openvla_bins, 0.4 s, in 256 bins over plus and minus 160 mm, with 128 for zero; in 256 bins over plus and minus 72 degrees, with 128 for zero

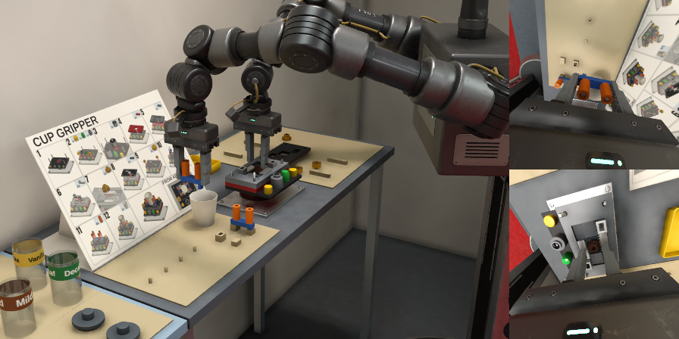R 7 -29 1719, 0 92 38, -86 -20 47, 29. L -133 14 1486, 0 93 38, -85 -20 48, 55. Base. Camera 728, 0 -92 -38

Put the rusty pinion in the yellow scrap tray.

128 138 132 128 128 128 68 128 128 128 128 128 128 113 128 128 128
